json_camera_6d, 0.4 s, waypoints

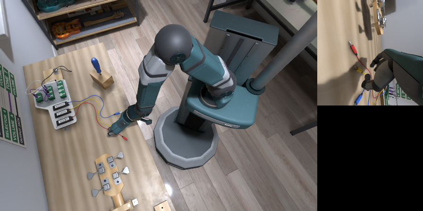R -219 102 917, -44 3 90, -66 67 -34, 15, tips 17 26 107, 17 68 108, 6 43 74. Base. Camera 1712, 3 -43 -90
{"arm": {"position": [-0.219, 0.102, 0.917], "rotation": [0.612, 0.741, 0.276, -0.657, 0.671, -0.344], "gripper": 0.015, "thumb": [0.017, 0.026, 0.107], "index": [0.017, 0.068, 0.108], "middle": [0.006, 0.043, 0.074]}, "base": [0.000, 0.000, 0.000]}

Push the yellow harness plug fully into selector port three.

{"arm": {"position": [-0.214, 0.106, 0.931], "rotation": [0.616, 0.745, 0.257, -0.666, 0.666, -0.335], "gripper": 0.015, "thumb": [0.017, 0.025, 0.107], "index": [0.017, 0.068, 0.108], "middle": [0.006, 0.044, 0.074]}, "base": [0.000, 0.000, -0.001]}
